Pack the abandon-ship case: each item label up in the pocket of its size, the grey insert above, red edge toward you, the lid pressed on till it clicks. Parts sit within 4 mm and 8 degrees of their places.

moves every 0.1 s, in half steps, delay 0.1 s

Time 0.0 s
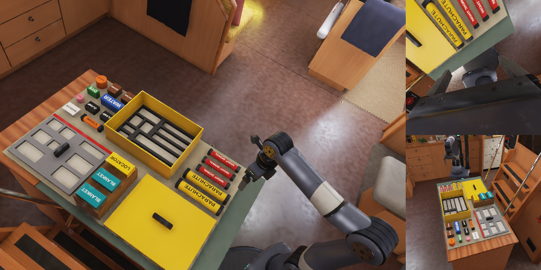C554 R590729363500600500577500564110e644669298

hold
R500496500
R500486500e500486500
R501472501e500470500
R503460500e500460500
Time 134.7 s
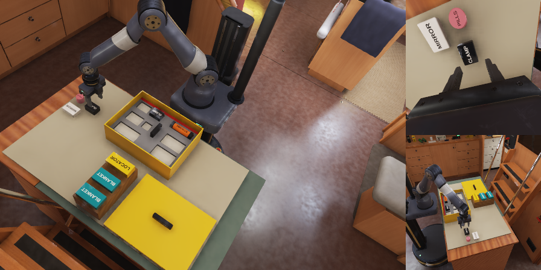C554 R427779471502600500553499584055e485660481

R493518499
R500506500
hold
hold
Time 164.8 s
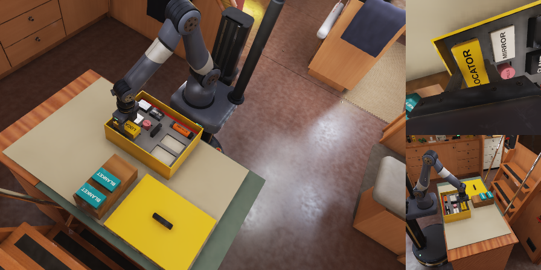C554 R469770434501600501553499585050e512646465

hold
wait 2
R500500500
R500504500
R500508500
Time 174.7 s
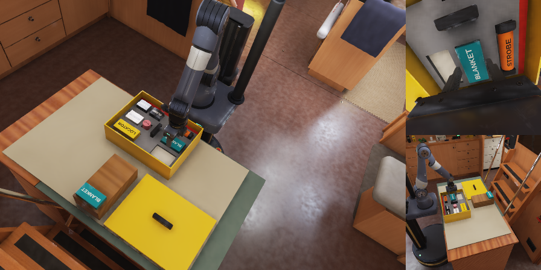C554 R520771424500600501552499585058e536640463

R450462451
R432476435500500500510
R424490429
R424496426
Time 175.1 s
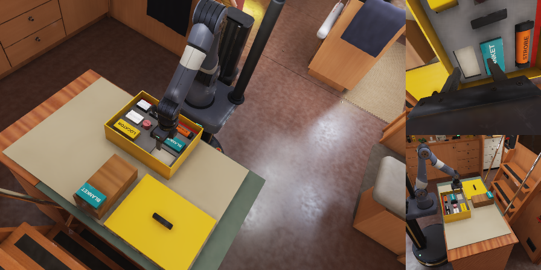C554 R508763413501600501552499585067e534640463

R424500426
R424500429
R424500429
R423498427
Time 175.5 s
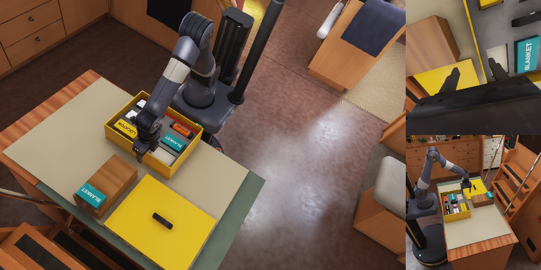C554 R491763396501600501552498585068e524647451

R426498430
R424500429
R426500427
R423500427
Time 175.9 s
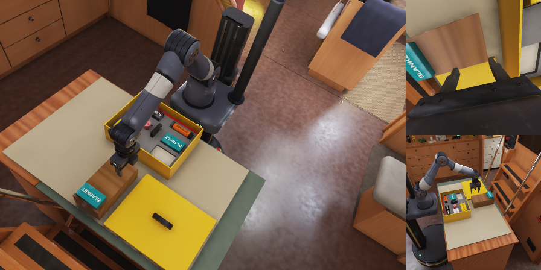C554 R474763380501600502552498585068e514658440

R423500427
R426502427
R429504430
R436504439
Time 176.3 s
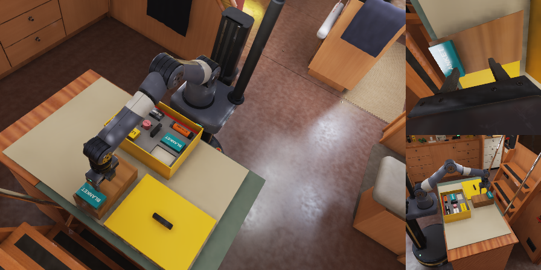C554 R459764366501600502552498585068e504674429

R451504456
R470506473
R487502488
R497500497499502501500
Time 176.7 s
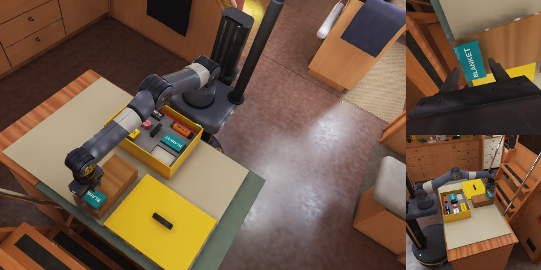C554 R448766355501600501552498585068e497693422

hold
hold
R500508500
R500518500
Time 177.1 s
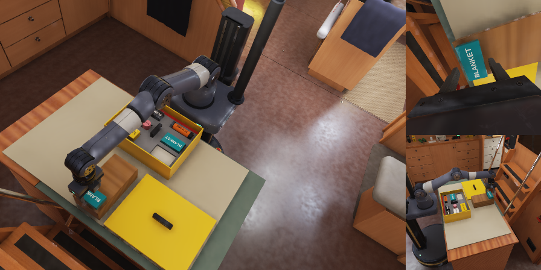C554 R448766355500600501553499585068e497694422

R501522501
R501522501499500499500
R501518501
R500512503500500500479
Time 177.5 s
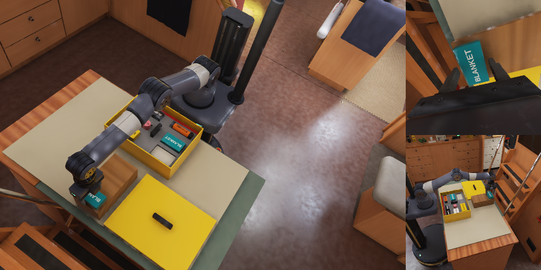C554 R448771354501600501553499585068e497696421

R500506503
hold
hold
R503480506
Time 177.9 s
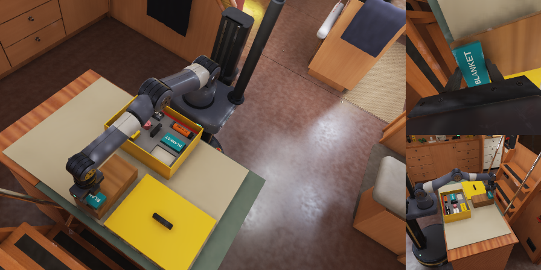C554 R448772355501600501553499585055e497697421

R509462511
R530452527
R552458547
R568466562
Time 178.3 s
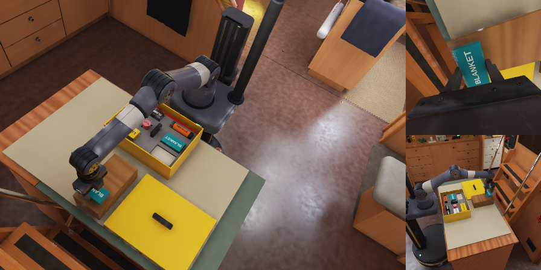C554 R451766357501600501553499585054e499688424

R577478567
R581486571
R580490573
R580494573
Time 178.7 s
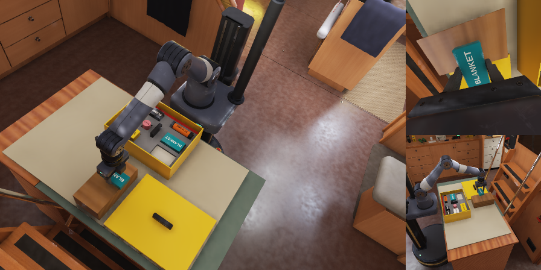C554 R467761371500600500553500585054e509665434

R581496571
R583498572
R580498570
R578498571
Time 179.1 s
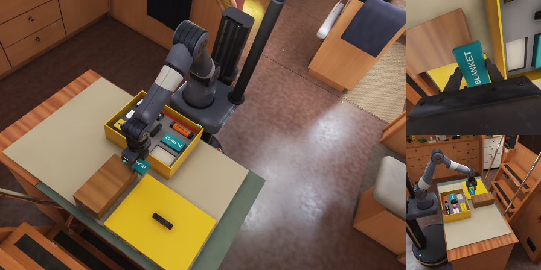C554 R487760388500600500553499585054e520652445

R578498571501498499500
R574500567
R569508560
R552530544
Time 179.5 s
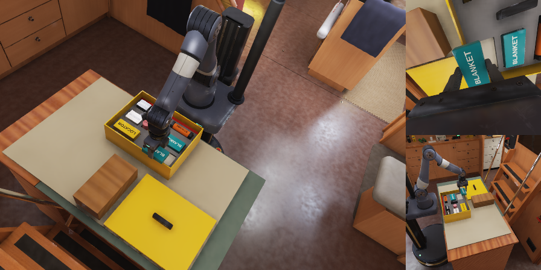C554 R504761403500600501552499585054e530643456

R533548530
R515548516
R505534507
R500518503
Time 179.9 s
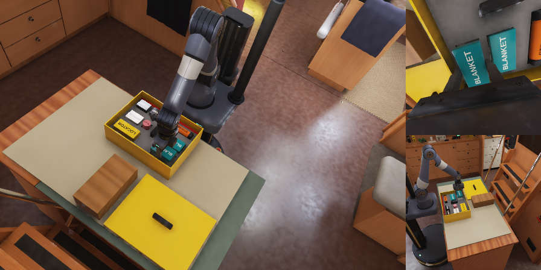C554 R511770409501600501553498585054e531644455

hold
hold
hold
R500502500
R500506500
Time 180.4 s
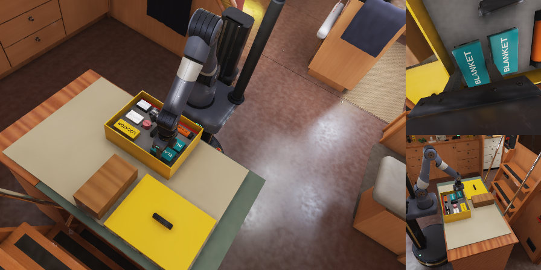C554 R511772409501600501553499585054e531644453

R500508500
R500510500
R499510501
R499508501
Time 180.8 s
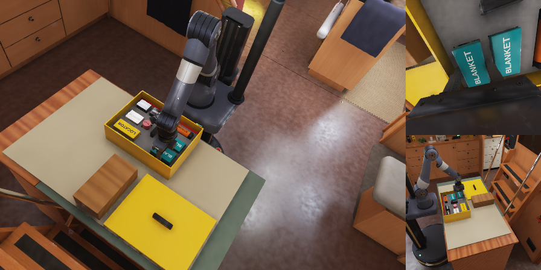C554 R511774409501600501553498585054e530645452

R500508503
R501510501
R500508500
hold
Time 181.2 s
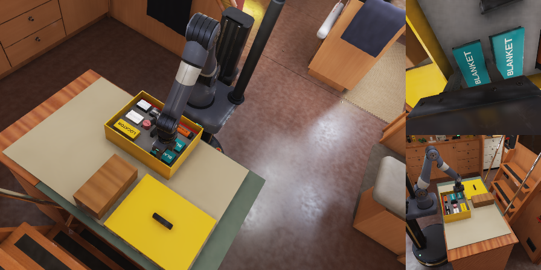C554 R511776409501600501553498585054e529646450

hold
hold
R500498503499500501510
R500498503499500501504
hold
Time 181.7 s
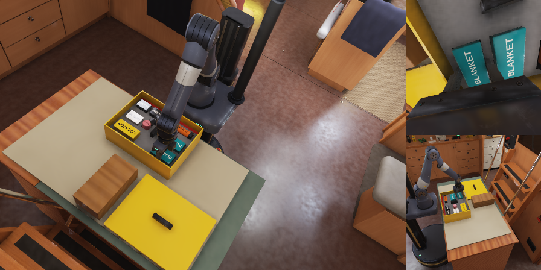C554 R511776409500600501552499585058e529647450

hold
hold
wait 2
R499480501
R499458501
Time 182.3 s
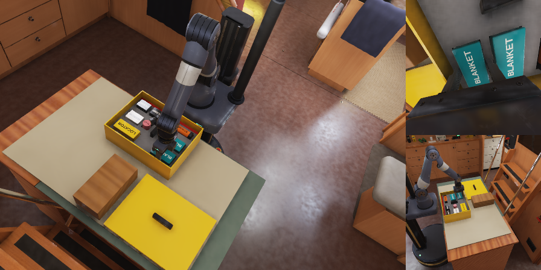C554 R511776409500600501552499585058e529646450

R501442499
R502436489
R504450463
R505472437500500500479
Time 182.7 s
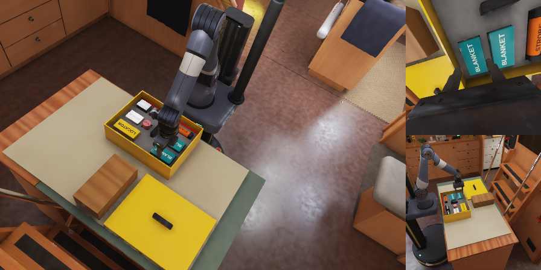C554 R511763406500600500553500585058e533642458

R507490418
R507496406
R507500403
R508502399
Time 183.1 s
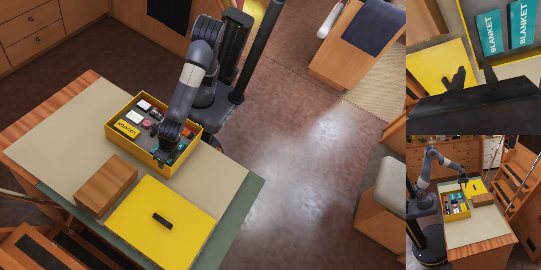C554 R512761387500600501553499585037e533646449

R508504402
R508506402
R507514403
R507522406
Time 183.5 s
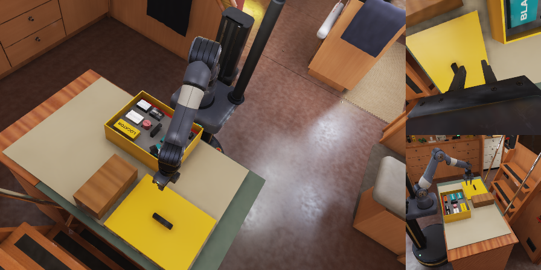C554 R514763365500600501552499585037e532656435

R507532409499502499500
R507542418
R504556436
R503564455
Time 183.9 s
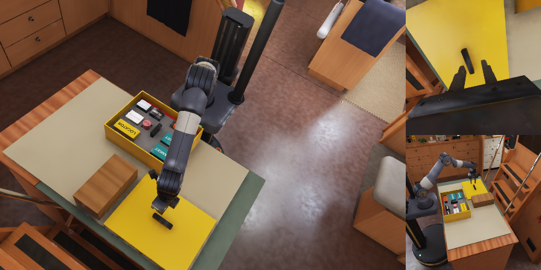C554 R516771345501600501553499585037e532671420

R502550477
R501534493
R500516500
hold
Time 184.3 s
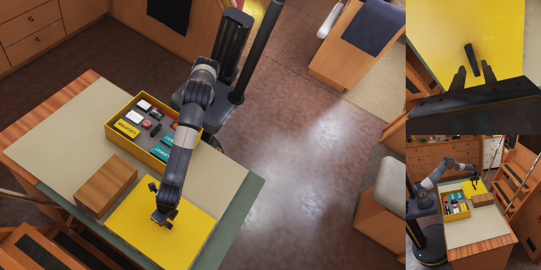C554 R516781340501600501553499585037e531682413

hold
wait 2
R497512503
R497526503
R499534501
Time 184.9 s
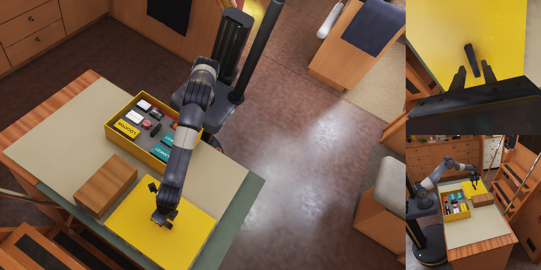C554 R516783340501600501553499585037e531682412

R499532501
R500526503
R500514503500500500471
R500506503
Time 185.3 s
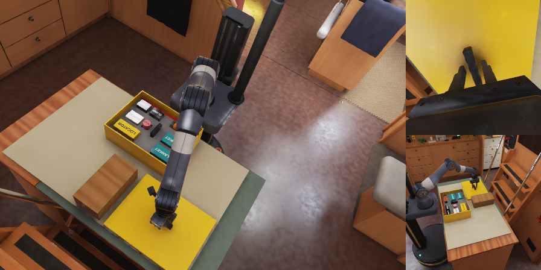C554 R516790340501600501553499585037e531686410

R499502501
hold
hold
hold
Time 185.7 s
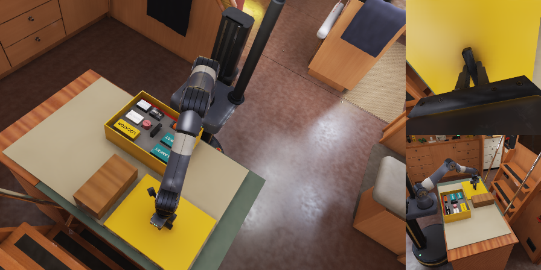C554 R516791340501600501553499585018e531687410

hold
R500478503
R500452503
R499418504
R498396509
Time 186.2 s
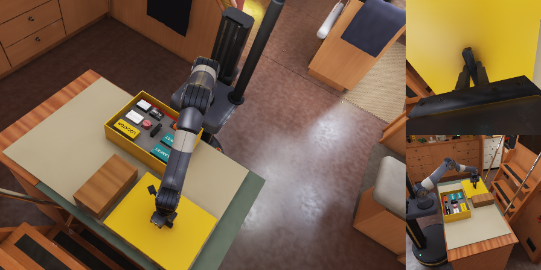C554 R516785340501600501553499585018e531685411

R497392519
R494400533
R490424556
R487448574
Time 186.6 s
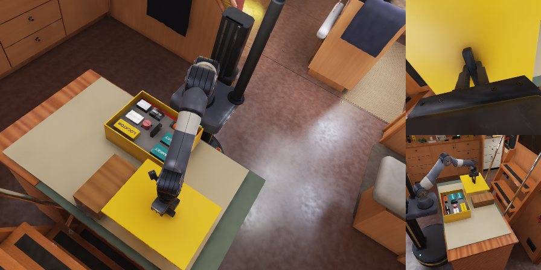C554 R515763345500600500553499585018e532671419

R485474591
R481490601
R481496607
R481496607
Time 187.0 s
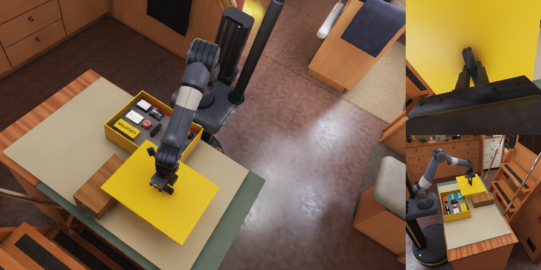C554 R511759366501600500553500585018e531657433

R481496610
R483496608
R483496608
R481496607
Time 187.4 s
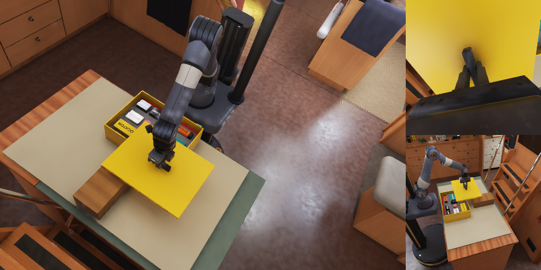C554 R508759389501600500553499585018e531647448

R480496609
R481496610
R481498607
R481498607
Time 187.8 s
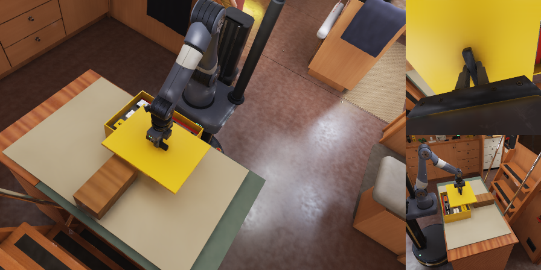C554 R504759410501600500553499585018e532640463

R482498600
R485500591
R488502567
R492502544
